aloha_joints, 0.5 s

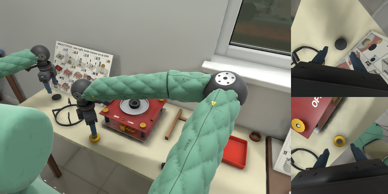R joints 108 -1 -96 117 -77 75 140, 408 268 89, 0 0 -100, -40 -92 0, 69. L joints 99 106 -90 121 92 -98 -35, 447 685 90, 0 0 -100, 77 64 0, 71. Torso joints 460. Base. Camera 121 -279 731, 60 49 -63, 64 -76 2
[1.727, 1.855, -1.579, 2.118, 1.599, -1.714, -0.611, 0.65, 1.891, -0.026, -1.683, 2.048, -1.343, 1.317, 2.437, 0.62, 0.460, 0.000, 0.000, 0.000]

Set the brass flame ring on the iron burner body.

[1.727, 1.855, -1.579, 2.117, 1.599, -1.714, -0.611, 0.65, 1.854, -0.039, -1.738, 2.051, -1.403, 1.282, 2.452, 0.62, 0.460, 0.000, 0.000, 0.000]
